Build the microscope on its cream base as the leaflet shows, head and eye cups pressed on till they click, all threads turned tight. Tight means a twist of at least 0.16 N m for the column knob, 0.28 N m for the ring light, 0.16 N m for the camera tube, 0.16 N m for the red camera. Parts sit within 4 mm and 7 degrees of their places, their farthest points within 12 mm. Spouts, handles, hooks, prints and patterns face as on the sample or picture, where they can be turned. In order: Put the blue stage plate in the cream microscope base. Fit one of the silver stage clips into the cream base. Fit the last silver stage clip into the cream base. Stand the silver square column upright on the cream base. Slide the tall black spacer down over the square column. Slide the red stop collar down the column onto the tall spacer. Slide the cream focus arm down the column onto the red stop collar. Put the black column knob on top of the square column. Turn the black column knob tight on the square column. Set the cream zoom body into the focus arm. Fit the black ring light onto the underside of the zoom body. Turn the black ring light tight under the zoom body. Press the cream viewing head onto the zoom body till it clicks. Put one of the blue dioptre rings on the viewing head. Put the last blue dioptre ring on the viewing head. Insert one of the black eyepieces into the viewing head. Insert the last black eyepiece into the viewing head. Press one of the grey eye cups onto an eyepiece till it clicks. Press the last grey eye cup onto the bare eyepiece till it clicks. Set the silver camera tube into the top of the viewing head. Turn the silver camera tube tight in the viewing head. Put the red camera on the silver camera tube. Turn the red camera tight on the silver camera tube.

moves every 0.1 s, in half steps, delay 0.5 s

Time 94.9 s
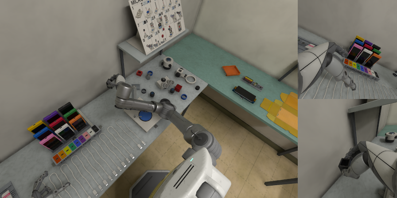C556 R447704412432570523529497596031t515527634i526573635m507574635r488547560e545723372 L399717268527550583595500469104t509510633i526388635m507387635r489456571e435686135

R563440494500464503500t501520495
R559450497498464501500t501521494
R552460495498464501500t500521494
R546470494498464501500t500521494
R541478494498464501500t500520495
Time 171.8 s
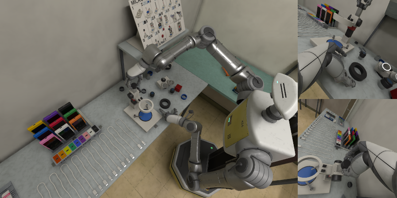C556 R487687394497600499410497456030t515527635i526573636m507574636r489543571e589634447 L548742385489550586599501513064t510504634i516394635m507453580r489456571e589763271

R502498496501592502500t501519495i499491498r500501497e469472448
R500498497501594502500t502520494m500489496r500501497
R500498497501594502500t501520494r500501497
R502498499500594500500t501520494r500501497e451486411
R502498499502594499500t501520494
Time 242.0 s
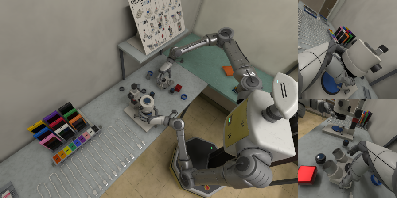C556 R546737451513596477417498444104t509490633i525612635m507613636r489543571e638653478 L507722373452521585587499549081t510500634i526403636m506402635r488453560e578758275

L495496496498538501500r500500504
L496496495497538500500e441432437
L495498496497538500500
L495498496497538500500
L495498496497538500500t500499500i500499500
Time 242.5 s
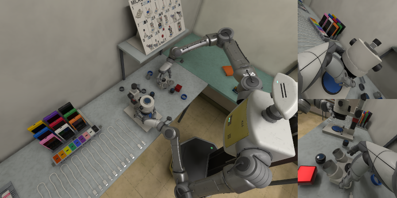C556 R546737451513596477417498444104t509490633i525612635m507613636r489543571e638653478 L507722373480523595598499521093t510504634i526395636m506396635r489456567e567751256

L495496496500534500500t501495500i500503500m500504500
L495496496500530500500t501492500i500507500m500507500
L498498497497520500500t502490500i500510500m500510500
Lt500500501i500510500m500511500
L499498496500502500500t500497501i500499500m501500500
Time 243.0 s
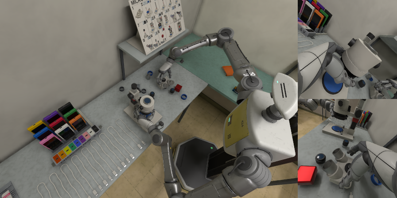C556 R546737451513596477417498444104t509490633i525612635m507613636r489543571e638653478 L506722373516525595599500483092t510503634i526395636m506395635r489456571e553734241

Lt501486501i500502501m500504500r500500499
L502498496t502473499i499505500m500508499r500500497
L503498498500494500500t502468498i499512500m500512499
L503498498500484500500t502471498m500513498r500500497
L505498496503474500500t501472498r500500497
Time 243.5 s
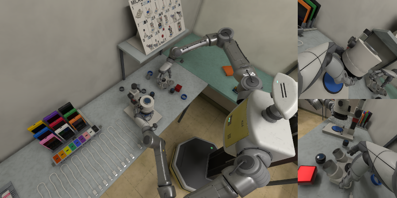C556 R546737451513596477417498444104t509490633i525612635m507613636r489543571e638653478 L506722373533526591594500466080t510500634i526404636m506403635r489456571e543719236

L506498498503468500500t501472498r500500497e549578530
L508498497503464500500t501472498r500500497
L508498497503462500500t501472498r500499497
L506498498503462500500t501472498r500499497
L506498498503462500500t501471498r500499497e552562561
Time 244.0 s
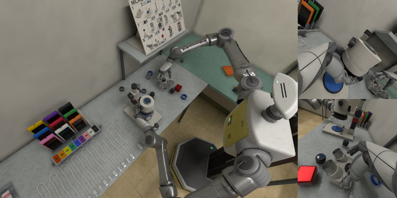C556 R546737451513596477417498444104t509490633i525612635m507613636r489543571e638653478 L506722373527526593596500473078t511497634i526403636m507402635r489456567e545723237

L506498498503464500500t501471498r500499498
L507498499503464500500t501471498
L507498499504462502500t501471498r500498499
L507498499504462502500t501471498e548536574
L506498501503464500500t501471498
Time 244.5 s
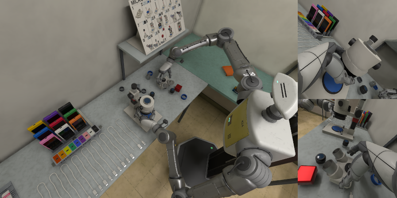C556 R546737451513596477417498444104t509490633i525612635m507613636r489543571e638653478 L507722373494524597600500506078t511497634i526403636m507403635r489455562e560743248

L506498501501464502500t501473498
L506498501501466502500t500487500i500505500m500506500
L506498501503472500500t500499500i500499500m500499500
L504498499501488502500t500500501
L500498497500508503500t500500501i500499500m500499500e486496483
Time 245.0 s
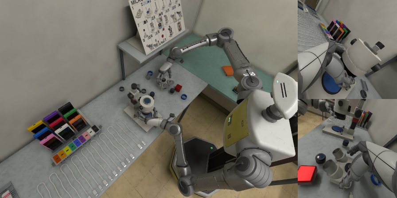C556 R546737451513596477417498444104t509490633i525612635m507613636r489543571e638653478 L507722373462522590592499539078t511497634i525403636m507403635r489453560e574756265

L496498495498524501500i500499500m500499500
L495498494500534500500t500500499i500498500m500498500
L495498494498538501500t500503499i500494500m500494500r500501501e457478425
L495498494497540500500t499504500m500494500r500502505e449468421
L496498495497540500500i500496500r500501505e448462424
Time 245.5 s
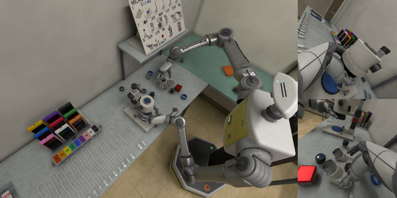C556 R546737451513596477417498444104t509490633i525612635m507613636r489543571e638653478 L507722373443521579581498559081t510499634i525402636m507402635r489453560e582760280

L496498495498540501500t500501500r500501506
L495498496498540501500t500499500r500501506
L495498496497540500500
L495496496499540498500r500501503
L495496496499540498500r500501502
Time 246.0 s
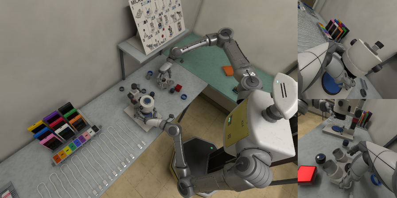C556 R546737451513596477417498444104t509490633i525612635m507613636r489543571e638653478 L507722373468522592594500533090t510503633i525397636m507396635r489454562e572755264

L496498498497540500500e431412447
L494498499497538500500i500499500m500501500
L493496498498536501500t501496500i500502500m500504500
L495496496498530501500t501493500i500506500m500508500
L496496495497520500500t502491500i500509499m500510500
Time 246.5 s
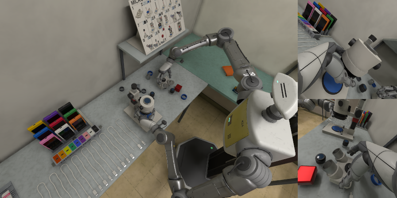C556 R546737451513596477417498444104t509490633i525612635m507613636r489543571e638653478 L506722373502524597600500498092t510503634i526395636m507395635r489456570e559742246

Lt500497500i500510499m500511500
L499498496500502500500t500499500i500504500m500501500
L502498496t501488501i500501501m500504500r500500499
Lt501476500i499505501m500508499r500500497
L502498496500494500500t502465497i499513500m500514498
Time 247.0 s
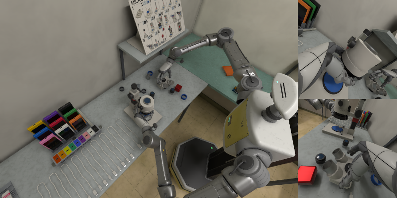C556 R546737451513596477417498444104t509490633i525612635m507613636r489543571e638653478 L506722373535525590593500464083t510499634i525400636m507401635r489457571e543720236

L503498498502484499500t502463496i499516500m500517497r500500497
L506498498502476499500t502463496i499517500m500519497r500500497
L508498497503468500500t502463496i499518500r500500497
L506498495503464500500t502464496r500500497e558586539
L508498497503462500500t502463495r500499497e558580546
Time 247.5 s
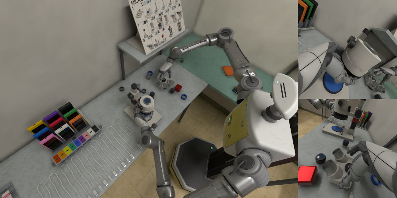C556 R546737451513596477417498444104t509490633i525612635m507613636r489543571e638653478 L506722373536526590593500462078t511497634i525403636m507403635r489457569e541716236

L508498497503462500500t502463495m499519497r500499497
L508498497503462500500t502463495i498517499r500499497
L505498496503464500500t502463495
L505498496503466500500t502463496r500499498
L505498496503466500500t502463496e545542561
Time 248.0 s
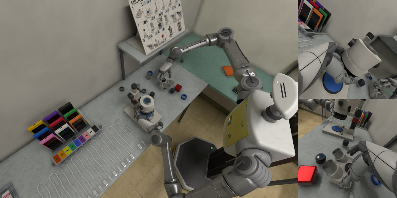C556 R546737451513596477417498444104t509490633i525612635m507613636r489543571e638653478 L507722373512525596599500488076t511496634i526403636m507403635r489456565e553734241

L506498498503468500500t502462496r500498499
L506500498503468500500t503462496
L504498499503466500500t503462496
L502498499503474500500t503462496i499514500
L498500501501484502500t503462496
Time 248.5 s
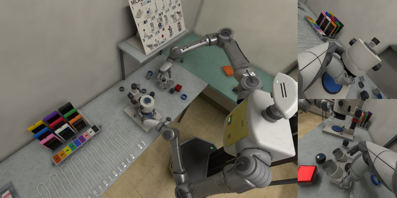C556 R546737451513596477417498444104t509490633i525612635m507613636r489543571e638653478 L507722373482523595598500519076t511496634i526404636m507404636r489455561e567751255

Lt503462496
Lt503461495
Lt503461495
Rt500498500i500503499 L494500499500492500500t503461495
Rt499491496i500512494m500506496r500501508 Lt503461495
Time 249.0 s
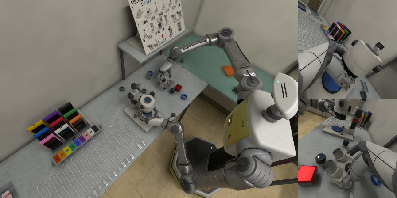C556 R546737451513597477417498444104t509490633i525612635m507613636r489543571e638653478 L508722373462522590592499539075t511497634i526406636m507405636r489453560e577758269

Rt498481490i500521487m500517489r498515534 Lt503461495
Rt498476485i500524481m500524482r497557549 Lt503461495
Rt498480486i500519482m500523482r496591530 Lt503461495
Ri500511488r500577506 Lt503461495
Rm500506494r503546487 Lt503461495
Rr503517491 Lt503461495
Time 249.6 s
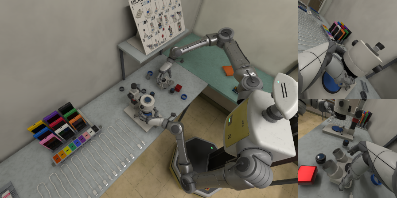C556 R546737451513597477417498444104t508484631i525618633m507616633r489543576e638653478 L508722373461522590592499540075t511497634i526406636m507405636r489453560e578758269

Ri500499500m500499500r502506497 Lt503463496i499512499m499516496
R500502497t500502501i500496504m500495505r500495505 L494500499500496500500t501482500i499506500m499508499
R502506496t501506503i500493507m500492508r500490509 L494498499500500500500t500501500i499500500m500500501e489494499
R501512494502500499500t501508507i500490509m500490509r500488510 L494498499500500500500i500499500m500499500
R502516493t501511509i500489509m500489509r500489509e489504499 L497498500
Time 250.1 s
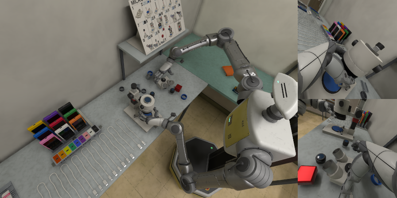C556 R546737451513597477417498444104t506461615i525642612m507642613r487635614e638653478 L508722373461522590592499540075t511497634i526406636m507405636r489453560e578758269

R504518495t501512508i500489509m500489509r500489508e493500498 L502498496t500499500i500498500m500498499
R505518496t501512506i500489509m500490508r500495504 L506498488t500499500i500498500m500498500
R505516494i500489508m500490507r500495503 L512498476t500503500i500494500m500494500r500501501
R505512494i500489507m500489506r500494504 L516496462t499506500i500490500m500491500r500502505
R504508495t500502500i500489505m500489504r500490506 L518498461t499506500i500491499m500491499r500503507
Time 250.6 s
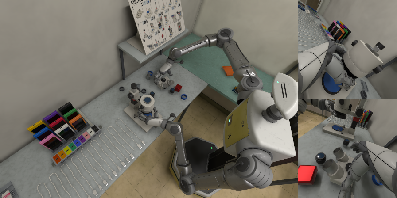C556 R546739450514597478417499444104t506468620i525633620m507633622r489631620e637653478 L507722372463522590593499538079t510500633i526405636m507405636r489453560e576757267

R502504496t500503501i500488503m500489502r500489504 L515498471t500502500r500502507
R502502496t501507504i500498501m500496501r500489502 L509498483m499498500r500501506
Rt501509505i500502500r500496500
Rt500504501i500496501m500498500r500496500 Lt500499500
Rt500514502i499483503m500493500r500497501 Lr500500501
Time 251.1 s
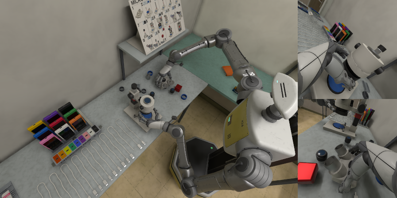C556 R547744450514597478417499444104t508482629i525617633m507616634r489619628e636654478 L509722366462522590592499539092t510505633i526396636m507397636r489455563e578758264

Rt500530504i499474504m500489500r500495501
Rt501528507i499482503m500493501r500497501
Rt501527506i499486503
Rt500524503i499486502m499492501r500495501
Rt500523503i498484503m499491501
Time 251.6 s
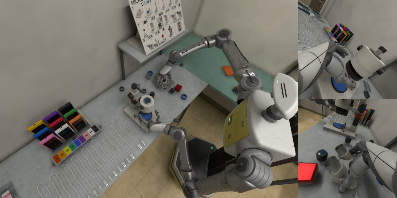C556 R547744449514597478417499444104t508481629i525614634m507610635r489610631e636655478 L511722364462522590592499539095t510505633i526394635m507393636r489456571e581759261

Rt500523503i498481503m499489501
Rt499523503r500494501 L500500497
R499500498t499524503i498480503
Rt499526503i498479503m499488501
Rt499527503
